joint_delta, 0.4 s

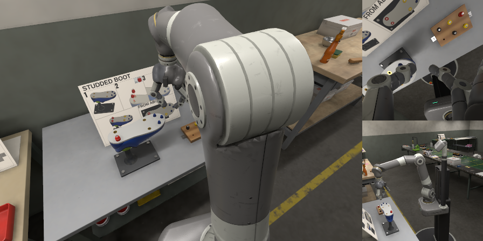R joints -37 10 -35 96 -21 91 85, 540 52 249, 0 1 -100, -37 -93 -1, 26, tips 0 -26 176, 30 122 160, 0 24 178, -30 119 162. Torso joints 603. Base. Head -14 46. Camera 18 137 693, 68 -17 -72, -24 -97 0

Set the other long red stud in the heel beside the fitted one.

R602572466472563463216499t500500500i500504496m500500500r500506494 B500500500
